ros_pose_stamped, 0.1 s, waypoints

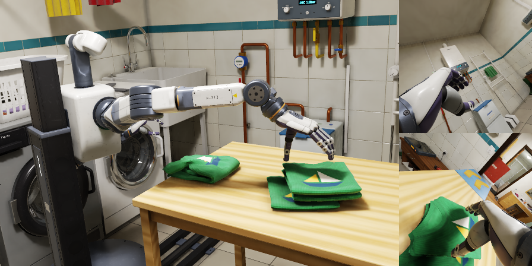R 286 -897 911, 8 -12 -99, 56 -82 14, 96, tips 15 -12 123, 21 105 124, 4 106 125, -12 106 122, -28 105 102. L 457 141 761, 85 -34 -41, -38 15 -91, 40, tips 15 -19 124, 21 -75 125, 4 -74 125, -13 -75 121, -27 -77 109. Base. Camera -594 -1581 1314, 58 77 -28, 78 -62 -7
right_pose: {position: {x: 0.2862, y: -0.8973, z: 0.9109}, orientation: {x: 0.953, y: 0.294, z: 0.023, w: 0.068}}
right_gripper: {position: 0.0960}
right_thumb: {thumb_x: 0.0146, thumb_y: -0.0121, thumb_z: 0.1228}
right_index: {index_x: 0.0214, index_y: 0.1054, index_z: 0.1243}
right_middle: {middle_x: 0.0041, middle_y: 0.1065, middle_z: 0.1251}
right_ring: {ring_x: -0.0124, ring_y: 0.1064, ring_z: 0.1217}
right_little: {little_x: -0.0280, little_y: 0.1048, little_z: 0.1019}
left_pose: {position: {x: 0.4573, y: 0.1406, z: 0.7615}, orientation: {x: -0.471, y: 0.696, z: -0.449, w: 0.304}}
left_gripper: {position: 0.0400}
left_thumb: {thumb_x: 0.0148, thumb_y: -0.0193, thumb_z: 0.1244}
left_index: {index_x: 0.0209, index_y: -0.0747, index_z: 0.1254}
left_middle: {middle_x: 0.0041, middle_y: -0.0741, middle_z: 0.1251}
left_ring: {ring_x: -0.0128, ring_y: -0.0748, ring_z: 0.1213}
left_little: {little_x: -0.0273, little_y: -0.0766, little_z: 0.1094}
base: {forward: 0.0000, left: 0.0000, turn_left: 0.000}

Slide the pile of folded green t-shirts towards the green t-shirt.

right_pose: {position: {x: 0.3224, y: -0.9322, z: 0.9109}, orientation: {x: 0.947, y: 0.310, z: 0.027, w: 0.081}}
right_thumb: {thumb_x: 0.0149, thumb_y: -0.0116, thumb_z: 0.1227}
right_index: {index_x: 0.0215, index_y: 0.1055, index_z: 0.1244}
right_middle: {middle_x: 0.0042, middle_y: 0.1062, middle_z: 0.1258}
right_little: {little_x: -0.0284, little_y: 0.1059, little_z: 0.1014}
left_pose: {position: {x: 0.4573, y: 0.1408, z: 0.7624}, orientation: {x: -0.470, y: 0.696, z: -0.450, w: 0.304}}
left_gripper: {position: 0.0406}
left_thumb: {thumb_x: 0.0147, thumb_y: -0.0178, thumb_z: 0.1240}
left_index: {index_x: 0.0208, index_y: -0.0740, index_z: 0.1252}
left_middle: {middle_x: 0.0041, middle_y: -0.0746, middle_z: 0.1252}
left_ring: {ring_x: -0.0128, ring_y: -0.0749, ring_z: 0.1213}
left_little: {little_x: -0.0279, little_y: -0.0762, little_z: 0.1092}
